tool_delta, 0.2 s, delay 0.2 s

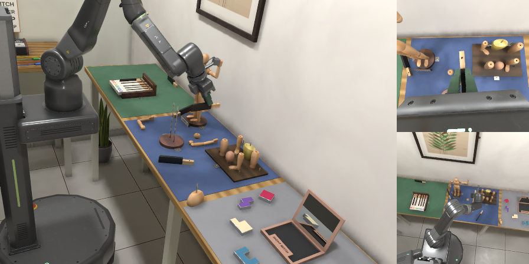R 118 587 1318, 43 85 29, 55 2 -84, 10. Base. Camera 799, 6 48 87, 99 -13 0

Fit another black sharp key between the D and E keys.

R507401481499501506490 B500500500
